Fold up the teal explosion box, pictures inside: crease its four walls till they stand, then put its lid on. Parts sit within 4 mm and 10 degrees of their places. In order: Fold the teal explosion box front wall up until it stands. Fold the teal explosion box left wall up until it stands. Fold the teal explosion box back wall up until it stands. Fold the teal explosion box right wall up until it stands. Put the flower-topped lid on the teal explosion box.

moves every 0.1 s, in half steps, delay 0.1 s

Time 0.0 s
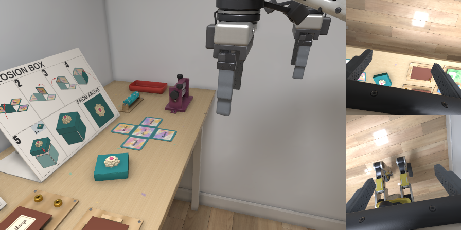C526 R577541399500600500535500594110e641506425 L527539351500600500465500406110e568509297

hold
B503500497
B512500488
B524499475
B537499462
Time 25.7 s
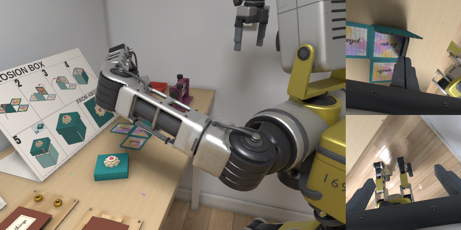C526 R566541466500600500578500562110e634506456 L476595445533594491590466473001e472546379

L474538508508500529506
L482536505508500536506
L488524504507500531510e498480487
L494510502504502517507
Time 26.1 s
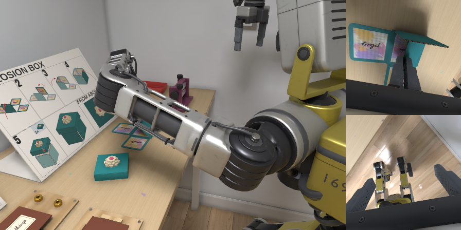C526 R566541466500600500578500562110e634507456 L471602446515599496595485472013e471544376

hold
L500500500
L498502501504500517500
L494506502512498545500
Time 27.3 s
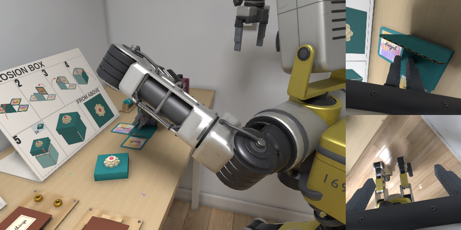C526 R566541466500600500578500562110e634507456 L468606447443581517577559477011e476532376

L499506498
hold
hold
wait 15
L500496500497500492500
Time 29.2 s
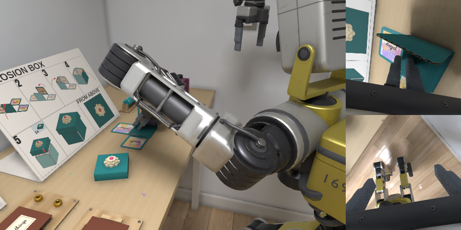C526 R566541466500600500578500562110e634507456 L468606447441578518575562478011e476532377

L502486499495500486503
L504476499493500476500
L508470497489500464507
L514464495486500456500
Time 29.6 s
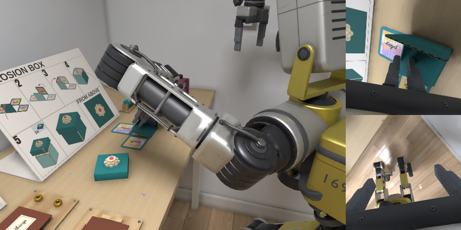C526 R566541466500600500578500562110e634507456 L469602447455588513585547475021e474532373

L523462494485500452503
L535466490485500452500
L544472486486500456500
L551484486490500468500
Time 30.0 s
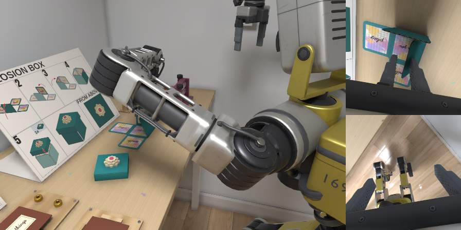C526 R566541466500600500578500562110e634507456 L476595445488599503595513472024e472534372

L551494486494500477500e502496499
L541502488e502492496
L526504492501500502476e502492496
L514504495
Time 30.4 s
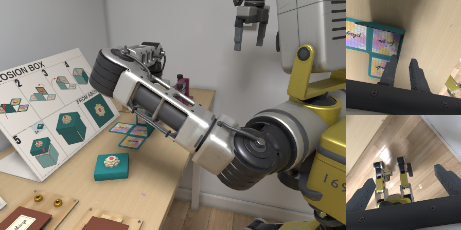C526 R566541466500600500578500562110e634507456 L484594442498600501596502471024e473533371

hold
hold
L500502500500496500500
L502500506500484500500
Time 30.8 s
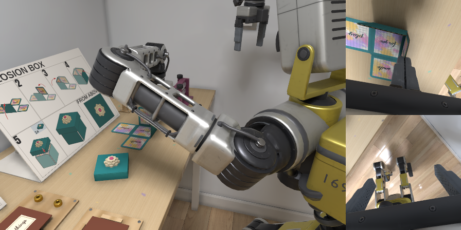C526 R566541466500600500578500562110e634507456 L485594442496600502596505472000e473533371

L502500513500466500500
L502500523499440498500
L499500530500418500500
L493500535501400502500
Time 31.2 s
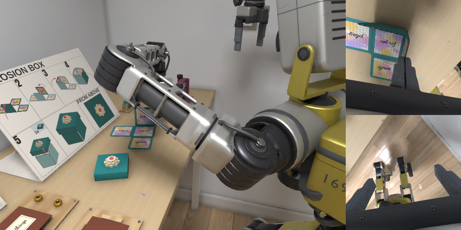C526 R566541466500600500578500562110e634507456 L486594446496600500600504505000e475532374

L487498534505392504500
L488494528514392510500e525474514
L492490520523398523500
L506488508532416541500
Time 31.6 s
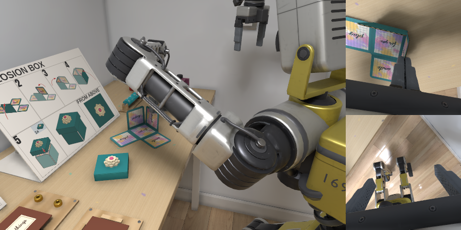C526 R566541466500600500578500562110e634506456 L483593452490599502567505574000e480530380

L520490501533436557500
L535494495532458570500e579444525
L545500491531476576500e598460546
L546506489526488572500e608476556
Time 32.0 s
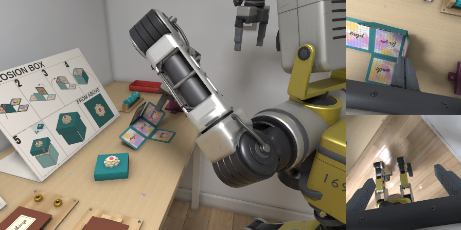C526 R566541466500600500578500562110e634507456 L490592452440579514528504596000e498515385

L541508488522496565500e589504560
L527508493515498546500e549520549
L513508498507500520500e511520526
L492498503496500488500e459512490
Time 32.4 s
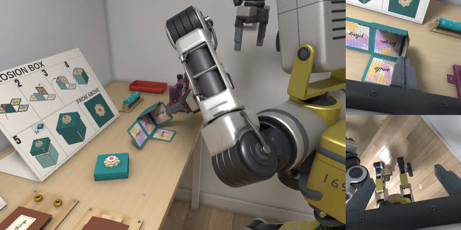C526 R566541466500600500578500562110e634507456 L496593450417552520525502597000e510516394

L475492506487498458500
L456490511480498433500
L447492515478500420500
L444500518477500416500
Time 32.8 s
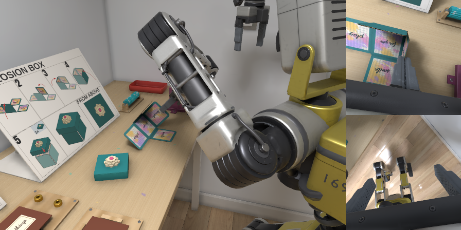C526 R566541466500600500578500562110e634507456 L490592452440579512525504597000e496519387

L447508515477502418500
L456514514480502433500
L468514510486502449521
L483508504492502471500
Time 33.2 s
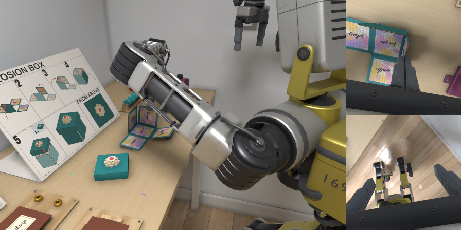C526 R566541466500600500578500562110e634507456 L480593455491600498528504596000e481532383

L494504502
L501500502500500500500
L500498500
L500490500
